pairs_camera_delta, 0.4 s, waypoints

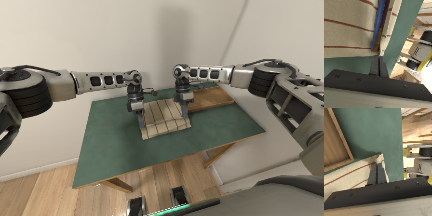R 114 37 538, 14 94 30, 22 26 -94, 2. L -92 78 501, 14 94 30, 23 27 -94, 2. Base. Head -12 48. Camera 473, 0 -67 -74

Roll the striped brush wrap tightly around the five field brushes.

R: position x=+0 y=+0 z=+8 rotation rx=-1.6 ry=+0.5 rz=-0.5 grip=-2 | L: position x=-1 y=+0 z=+7 rotation rx=-1.7 ry=+0.3 rz=-0.1 grip=-2 | base forward=+0 left=+0 turn_left=+0.0
